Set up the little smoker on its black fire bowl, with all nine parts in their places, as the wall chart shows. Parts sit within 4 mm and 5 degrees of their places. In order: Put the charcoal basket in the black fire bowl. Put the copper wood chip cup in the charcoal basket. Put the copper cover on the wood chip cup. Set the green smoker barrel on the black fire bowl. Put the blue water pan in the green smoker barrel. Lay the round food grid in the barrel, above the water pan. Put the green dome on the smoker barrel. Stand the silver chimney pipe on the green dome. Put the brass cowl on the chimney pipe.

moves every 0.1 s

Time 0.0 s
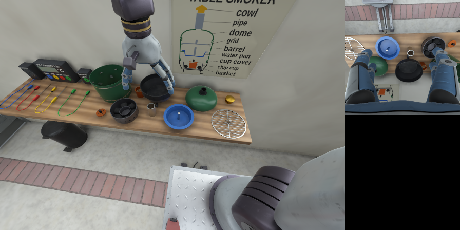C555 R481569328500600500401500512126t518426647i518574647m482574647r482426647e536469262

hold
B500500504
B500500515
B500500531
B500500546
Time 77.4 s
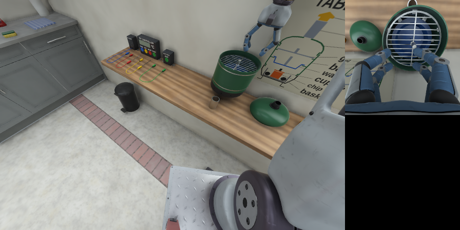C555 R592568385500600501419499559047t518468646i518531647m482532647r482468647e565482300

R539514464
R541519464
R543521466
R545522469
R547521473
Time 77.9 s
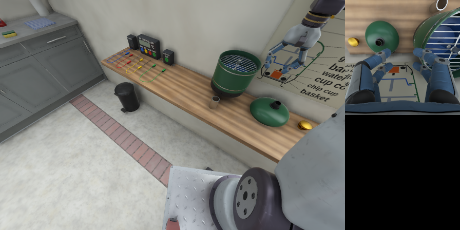C555 R615579368499600500419499559047t518468646i518532647m482532647r482468647e573480292

R548523475
R546528478
R542535481
R533542486
R524547489
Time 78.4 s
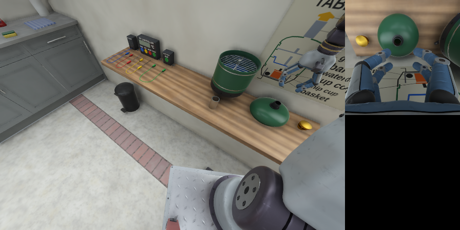C555 R634594359499600500419499559047t518468646i518532647m482532647r482468647e586485294

R514545494
R507538497
R502526499
R501516499
R500507500
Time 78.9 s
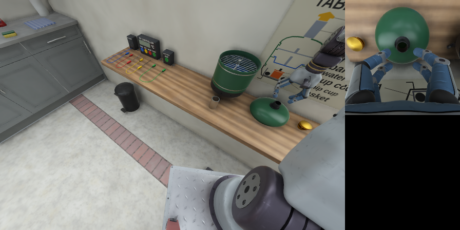C555 R638611357500600500419500558047t518468646i518532647m482532647r482468647e592491299

hold
hold
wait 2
R500503499
R500507499
R499514499
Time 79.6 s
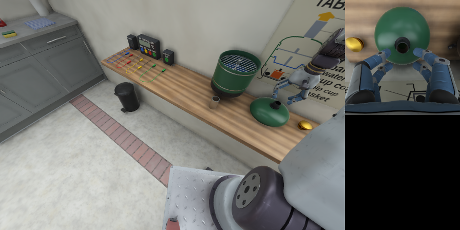C555 R638612357500600500419500558047t518468646i518532647m482532647r482468647e593492300

R499518500
R500519500
R500516500t500501500i500498500m500498500r500502500
R500511500t500505500i500495500m500495500r500505500
R500507500t500508500i500491500m500492500r500508500
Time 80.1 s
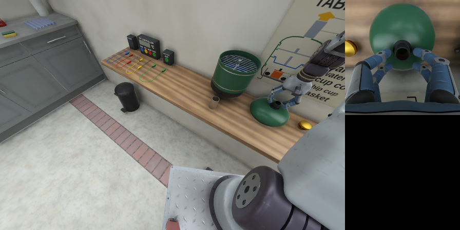C555 R638621357500600500419500558044t518470646i518530647m482531647r482470647e595495303

Rt500510500i500489500m500490500r500511500
R500501500t500511500i500489500m500489500r500512500
Rt500502499i500496499m500497499r500503499
Rt500509496i500484494m500488495r500512495
Rt500517492i500473487m500478489r500521489
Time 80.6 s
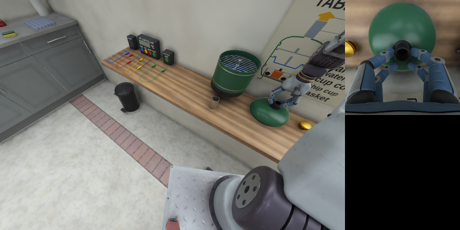C555 R638621357500600500419500558030t518477646i518523647m482518645r482482645e595496303

Rt500521491i500469485m500475488r500525488
Rt500523490i500467484m500481491r500519491
Rt500524490i500467485m500486494r500514494
Rt500521492i500470487m500490496r500510496
Rt500514496i500479493m500498500r500501500
Rt500511497i500484495m500502501r500498501
Rm500502501r500498501
R500499500
R500494500
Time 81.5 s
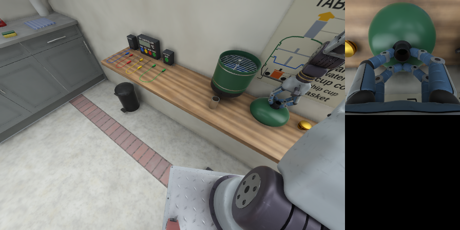C555 R638621357500600500419500558029t519478646i518522647m482508642r482492642e595496303

R500486500
R500472500t500513496i500481494m500498500r500502500
R499459500t500515495i500478492m500495498r500505498
R498448500t500518493i500475490m500492496r500508496
R497444500t500520492i500472488m500490495r500510495
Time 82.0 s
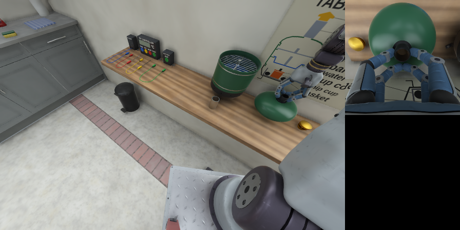C555 R638606357500600500419500559028t519478647i518522647m482506641r482494641e590489297

R494442499t500522491i500469486m500488494r500512494
R492442499t500524490i500466484m500485492r500514492
R489443499
R486444499t500523490
R480446498m500486493
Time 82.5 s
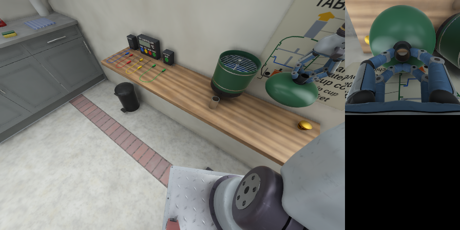C555 R633577356500600500419500559027t519479646i518522647m482505641r482495641e580480287

R475450497
R467459496
R460467496
R453477497
R448485500
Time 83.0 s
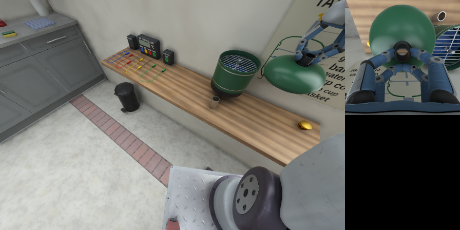C555 R615557354500600501419500559027t519479646i518522647m482505641r482495641e568473276

R446489509
R449489519
R458490532
R467490542
R476492550
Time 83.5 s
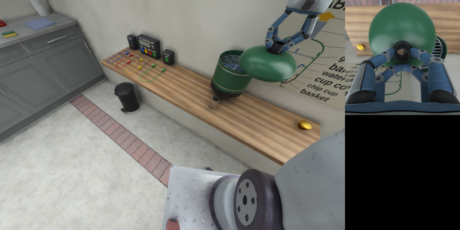C555 R591552366500600500419500559027t519479646i518522647m482505641r482495641e561472279

R483493553
R488500553
R489508549
R492517536
R495522523
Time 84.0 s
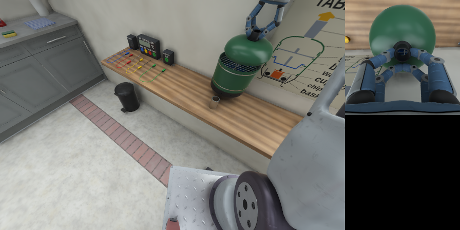C555 R584554391500600500419500559027t519479646i518522647m482505641r482495641e562482300

R498519511
R499513504500500500500
R500506500
hold
hold
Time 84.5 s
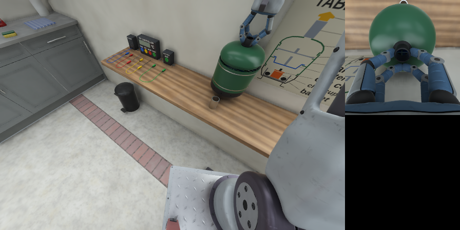C555 R584561394500600500419500559027t519479646i518522647m482505641r482495641e563485304

hold
hold
hold
hold
hold
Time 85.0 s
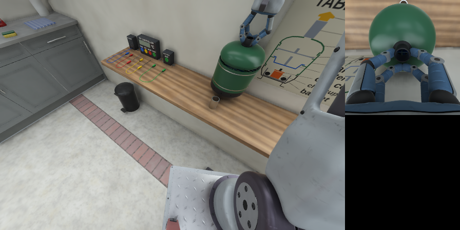C555 R584561394500600500419500559027t519479646i518522647m482505641r482495641e563484304

R500500499
R501502499
R501503499
R500504500
R500505500
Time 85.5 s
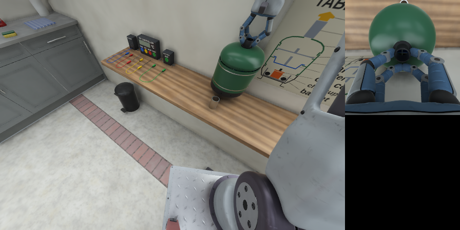C555 R584563394500600500419500559027t519479646i518522647m482505641r482495641e563484304

R500505500
R500505500
R500504500
R500505500
R500504500
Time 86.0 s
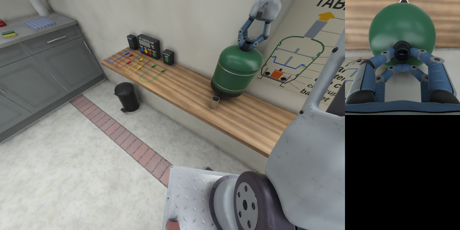C555 R584566394500600500419500559027t519479646i518522647m482505641r482495641e563485304

R500503500
R500503500
R500499500
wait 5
R500501500t500513495i501480493m500492496r500508496
Rt500501500i500498500m500499500r500501500
Rt500499500i500501500m500501500r500499500
hold
Rt500500499m500501500
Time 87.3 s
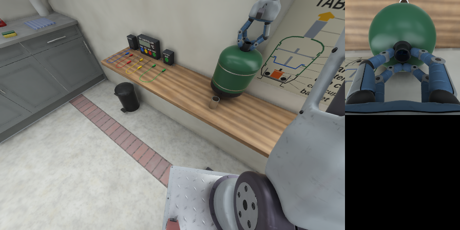C555 R584566394500600500419500559032t519476646i518524647m482508642r482493641e563485305

R500501500t500499500i500500499r500499500
Rt500496500i500504500m500504500r500496500
Rt500491500i500508500m500515503r500485503
Rt500491500i500508500m500519504r500481504
Rt500496500i500504500m500517504r500483504
Rm500511502r500489502
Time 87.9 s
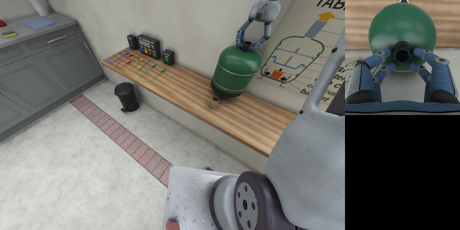C555 R584566394500600500419500559048t519468646i518532647m482526646r482474646e563485305

R500496500t500502500i500499500m500506501r500494501
R500490500t500501500
R499480499
R498472498m500502500r500498500
R492475490501501499500t500498500i500502500m500503500r500497500
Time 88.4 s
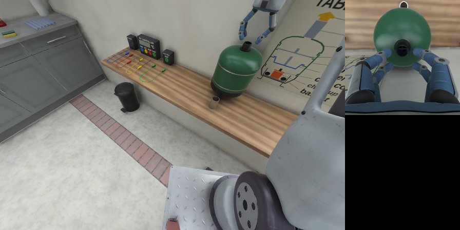C555 R583557393500600500419500559046t519469646i518531647m482531646r482469646e563484303

R484485480501502499500
R474498469501503499500
R469509462502504498500
R465517458503504497500
R465520457503505497500
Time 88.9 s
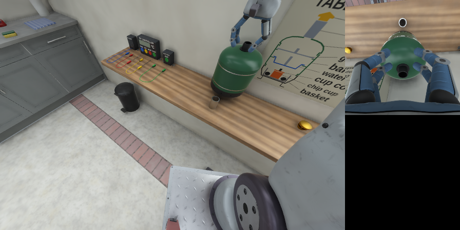C555 R569560375504600504423500564050t519467646i518533647m482533646r482467646e555474285

R466526460503506497500
R468529462503506497500
R474536471503505497500
R482543482502505497500
R491550493502505497500
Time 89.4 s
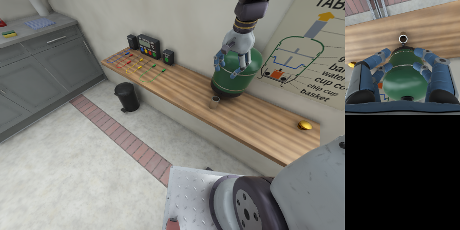C555 R556579360511599509430501571050t519467646i518533647m482533646r482467646e550470273

R498555500503506497500
R503558504503505498500
R505558506503505498500
R506551506503504498500
R505543506502503498500
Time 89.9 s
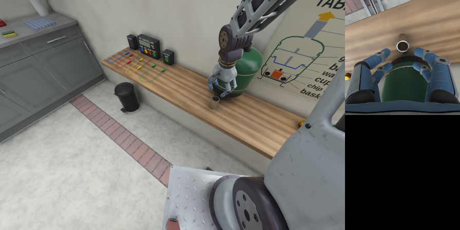C555 R558607363516598513436500577050t519467646i518533647m482533646r482467646e549476290

R504531505
R503520504501501499500
R502510501
hold
hold
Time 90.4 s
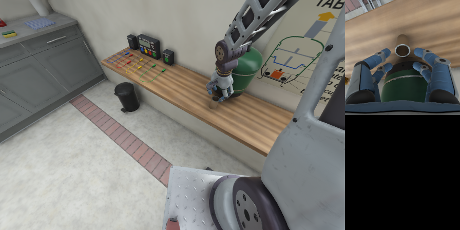C555 R559615364517598514437500578050t519467646i518533647m482533646r482467646e549480298

hold
hold
R500504501
R500509501
R500517501
R500522500
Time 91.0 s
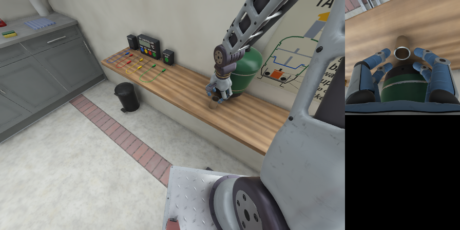C555 R559620364517598513437500578050t519467646i518533647m482533646r482467646e549482301

R500523500
R500520499t500501500i500498500m500499500r500501500
R500514499t500505500i500495500m500495500r500504500
R500509500t500508500i500491500m500492500r500508500
R500504500t500510500i500489500m500489500r500510500
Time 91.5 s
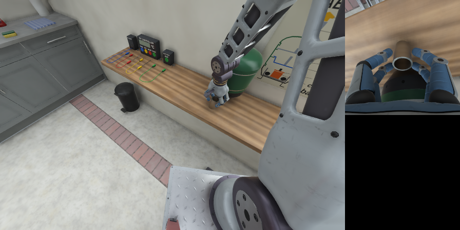C555 R559627364517598513437500578038t519473646i518527647m482527646r482472646e549486308

Rt500511500i500488500m500489500r500511500
Rt500505500i500495500m500496500r500509500
Rt499500500i500499499m500501500r500504500
Rt500503499i500494498m500495499r500503499
Rt500509497i500486496m500486496r500509497
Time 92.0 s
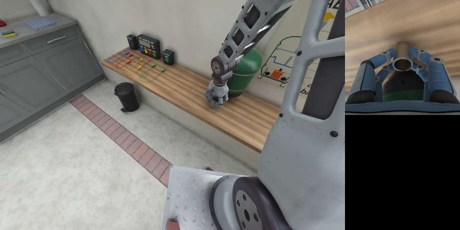C555 R559628364517598514437500578026t518479647i518521647m482522647r482479646e549486308

Rt500513495i500480493m500480493r500516494
Rt500513495r500517493
hold
hold
R500494500t499511496
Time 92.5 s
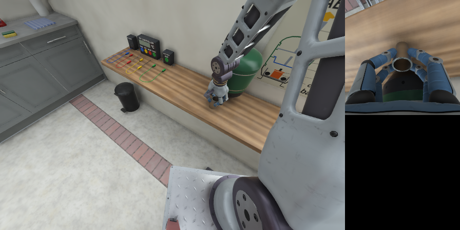C555 R559627364517598513437500578021t519481646i518518646m482519646r482480646e549486308

R499485499
R497472496500499500500
R494460493500498500500
R492450491500497500500
R491445490500497500500
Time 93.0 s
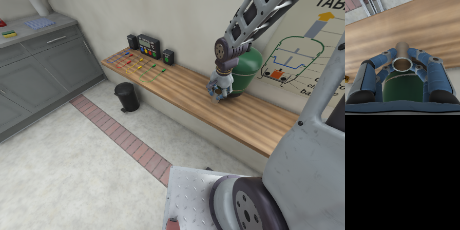C555 R556609361517598514435500576021t519481646i518518646m482519646r482480646e548478294

R491443488500496500500
R492443488500496500500
R493444488500496500500
R494444489499496500500
R500444496499495500500
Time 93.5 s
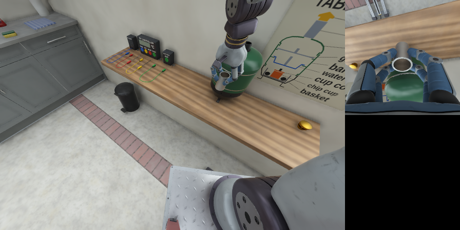C555 R553579355516598515429500571021t519481646i518518646m482519646r482480646e548469268

R507445506500495501500
R516449517500495501500
R522454525500496500500
R526460532499496499500
R528464535500496499500
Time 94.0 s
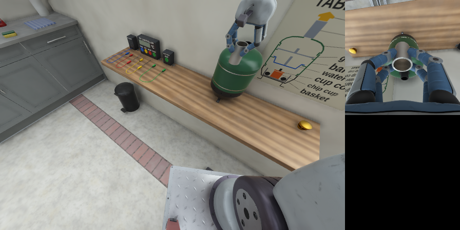C555 R563555366514598516424500565021t519481646i518518646m482519646r482480646e550468265

R530468537500496500500
R531470538500496500500
R530476539500496500500
R528484536501497500500
R524497529501498499500
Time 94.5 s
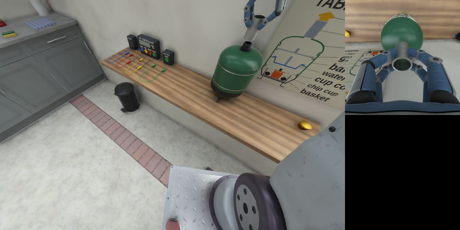C555 R578542385512598517420500560021t519481646i518518646m482519646r482480646e555473281

R517508521
R509514512
R504512505500499500500
R501507501
hold
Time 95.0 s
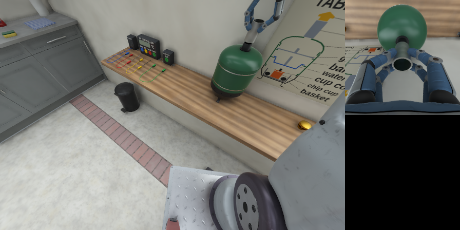C555 R581548390513598517419500558021t519481646i518518646m482519646r482480646e557475288

hold
hold
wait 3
R500502500499500501500
R500505500497500502500
R500509501
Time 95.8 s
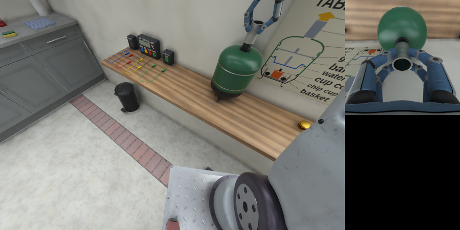C555 R581549390511598515419500558021t519481646i518518646m482519646r482480646e557476289

R500512501
R500512500
R500511500
R500509500
R500507500
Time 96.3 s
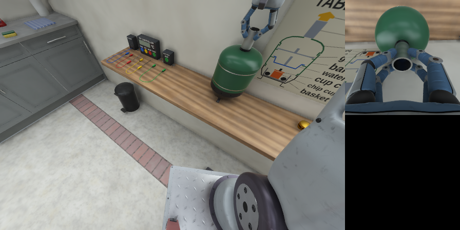C555 R581555390511598515419500558021t519481646i518518646m482519646r482480646e558477291

R500505500
R500503500
hold
hold
R500501500t499508498i501487496m501487496r501513496
Rt500503499i500496499m500496499r500504499
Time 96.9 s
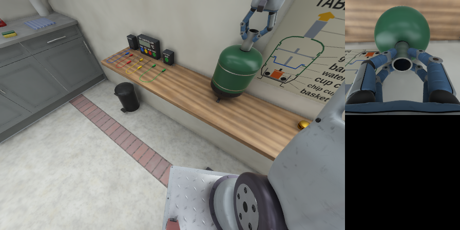C555 R581556390511598515419500558022t519481646i518518646m482519646r482480646e558477291

Rt500499500i500501500m500501500r500499500
hold
Rt500499500
Ri500501500m500500499r500499500
Rt500497500i500503500m500502500r500498500
Rt500492500i500509500m500507500r500493500
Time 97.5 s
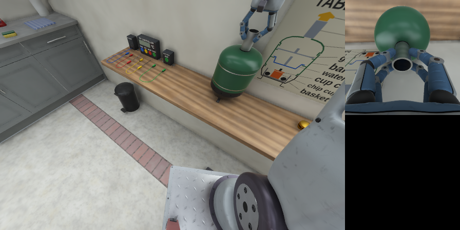C555 R581556390511598515419500558027t519478646i518521647m482522646r482477646e558477291

Rt499487500i500512500m500512500r500488500
Rt499492500i500509500m500509500r500492500
Rr500496500
R500496500i500501500
R500490500
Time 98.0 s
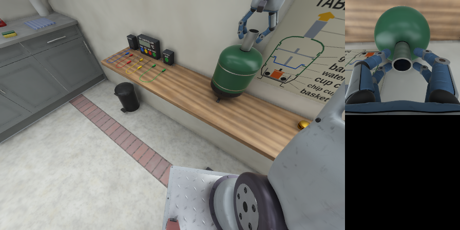C555 R581555390511598515419500558049t518468646i518532647m482532646r482468646e558477291

R500480500
R500469499t500499501i500501500m500501501r500499501
R504466496t500496501i500505500m500504501r500496501
R510471492499500501500t500496500m500504500r500496500
R519485485
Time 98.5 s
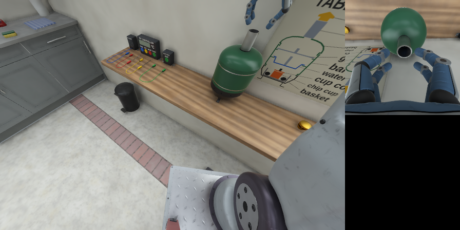C555 R583542388511598514419500558055t518464647i518535647m482535647r482465647e558476288

R527499477
R533513471499500501500m500501500r500499500
R536524469
R537530470498501501500
R536532470
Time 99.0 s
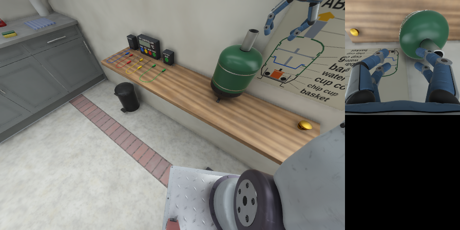C555 R597547376509599513419500558057t518463646i518537647m482537646r482463647e562473280

R536533471498500501500
R536533471498500501500
R537534473498500501500
R537533473498500501500
R538533473498500501500
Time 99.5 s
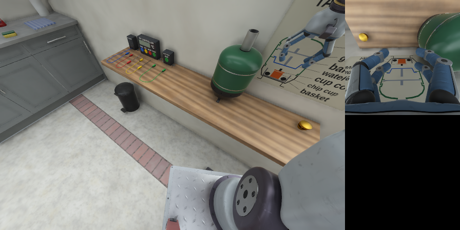C555 R618566360506599509419500559058t518463646i518537647m482537646r482463647e569474279

R538534474497500501500
R538534475497500501500
R539534476498500501500
R540533477498500501500
R540534477498500501500
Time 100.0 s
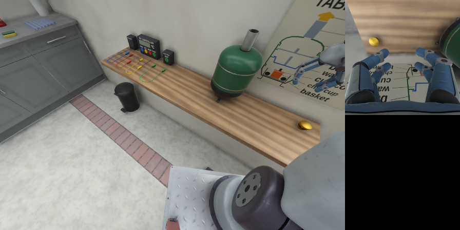C555 R638584347503600505419500558058t518463646i518537647m482537646r482463647e581478282

R540534478498500501500
R540534479498500501500
R539536480
R537538480498500501500
R535539481
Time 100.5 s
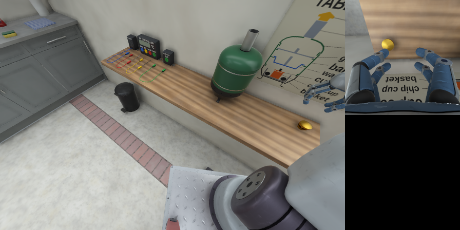C555 R659602336501600502419499558058t518463646i518537647m482537646r482463647e598487286

R532541483
R525539486499500500500
R517535491
R510527495
R505518497
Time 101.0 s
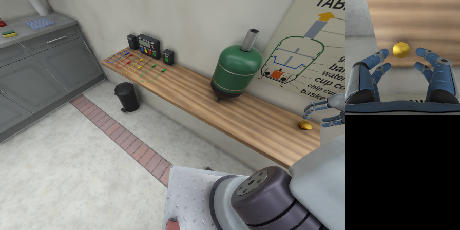C555 R670621330500600500419500558058t518463646i518537647m482537646r482463647e612498289

R501509499
R500504500
hold
R500500501
hold
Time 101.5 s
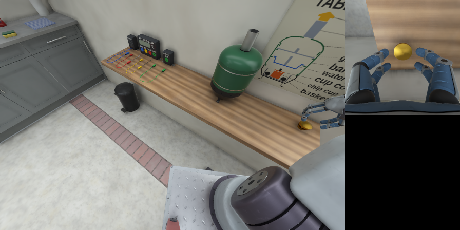C555 R671624330500600501419500558058t518463646i518537647m482537646r482463647e613500290

hold
hold
R499503500
R499507499
R499513499499501500500
R499517500
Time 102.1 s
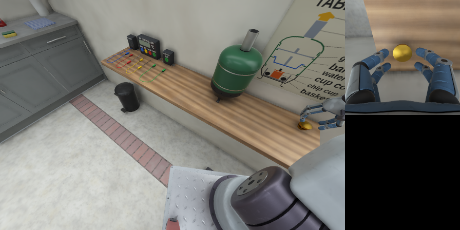C555 R671626330500600500419500559058t518463646i518537647m482537646r482463647e614501291

R499518501
R499516500t500502500i500498500m500498500r500502500
R500511500t500505500i500495500m500495500r500505500
R500507500t500508500i500491500m500492500r500509500
Rt500510500i500489500m500489500r500511500
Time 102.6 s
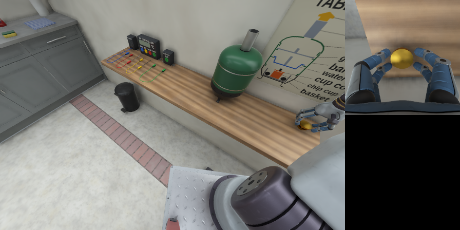C555 R670633330500600500419500559049t518468647i518533647m482533647r482468647e616504293

Rt500501500i500498500m500498500r500502500
Rt500505499i500493498m500493498r500507498
Rt500509497i500487496m500487496r500513496
Rt500515496i500479494m500479494r500521494
Rm500482495
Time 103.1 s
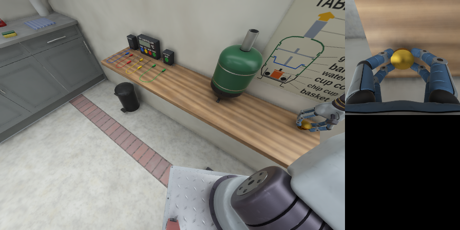C555 R670633330500600500419500559035t518474646i518526646m482525645r482475646e616504293

hold
hold
R500494500
R499485500
R496472503
R491462507
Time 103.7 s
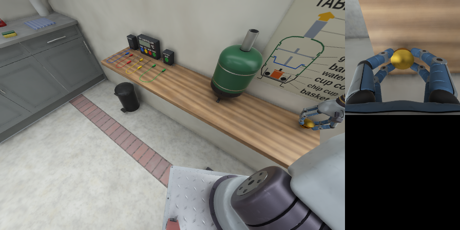C555 R670628330500600500419500559035t519475646i518525646m482525646r482475646e614501291

R483455512
R476453517
R471454521
R468457523
R466460524
